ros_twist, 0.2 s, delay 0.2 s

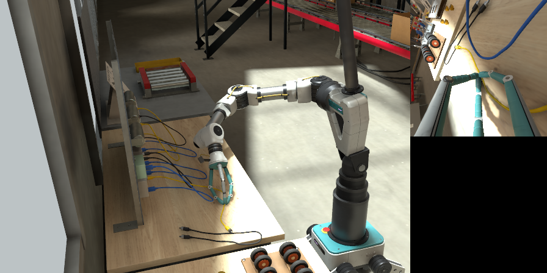R 656 156 13, 6 74 -67, -5 -67 -74, 0, tips 0 -5 201, 7 2 201, -5 3 201. Base. Camera 1006 1560 986, -18 -88 -43, -97 23 -7

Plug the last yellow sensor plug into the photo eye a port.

twist: {linear: {x: -0.046, y: -0.126, z: -0.003}, angular: {x: -0.05, y: 0.02, z: 0.26}}
gripper: {position: 0.002}
thumb: {thumb_x: 0.000, thumb_y: 0.037, thumb_z: -0.014}
index: {index_x: -0.041, index_y: -0.022, index_z: -0.022}
middle: {middle_x: 0.043, middle_y: -0.024, middle_z: -0.023}
cmd_vel: {linear: {x: 0.000, y: 0.000}, angular: {z: 0.00}}
